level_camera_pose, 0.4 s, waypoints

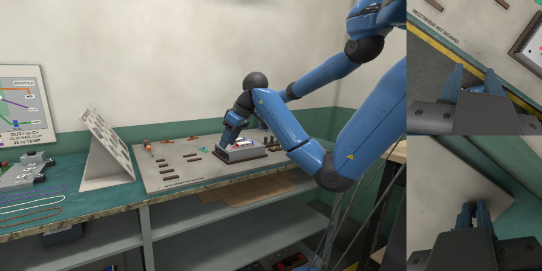R 414 350 1397, 0 100 0, 34 0 94, 13. L 85 225 677, -32 91 27, 65 0 76, 38. Base. Camera 386, 0 28 96, 100 1 0
R603588599500600500534500594013 L521556419468591527565500576038 B500500500

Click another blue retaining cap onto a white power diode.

R583582567497600502508498600006
